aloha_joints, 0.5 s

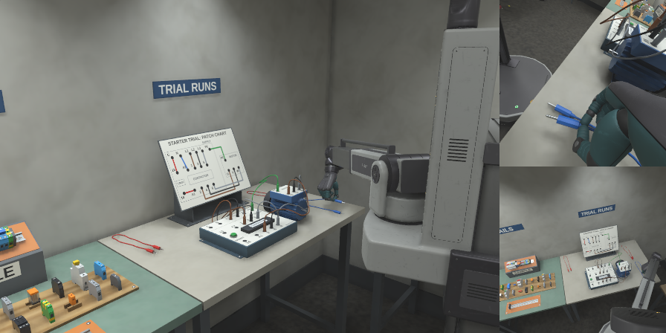R joints 60 82 229 15 -109 -122, 370 -510 36, -28 -5 -96, 36 92 -16, 0, tips 17 40 103, 20 52 103, 7 33 76, -8 29 69, -17 31 61. Torso joints 704. Base. Camera -13 1204 667, 41 -87 -26, -91 -42 -1
[1.046, 1.426, 0.229, 0.261, -1.899, -2.122, 0.00, 0.017, 0.040, 0.103, 0.020, 0.052, 0.103, 0.007, 0.033, 0.076, -0.008, 0.029, 0.069, -0.017, 0.031, 0.061, 0.704, 0.000, 0.000, 0.000]

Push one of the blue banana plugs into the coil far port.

[1.021, 1.626, 0.202, 0.265, -1.880, -2.124, 0.00, 0.018, 0.044, 0.102, 0.021, 0.048, 0.100, 0.007, 0.034, 0.076, -0.009, 0.030, 0.067, -0.017, 0.031, 0.062, 0.704, 0.000, 0.000, 0.000]
